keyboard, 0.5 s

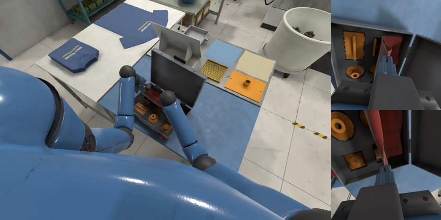R 53 739 382, 19 95 23, 58 -30 75, 2. L -145 740 535, 19 95 24, 58 -30 75, 2. Base. Camera 888, 0 89 46, 100 0 0

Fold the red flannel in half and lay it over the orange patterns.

R> a35 f55 s44 k9 j7 x2 L> a34 f55 s44 k9 j7 x2
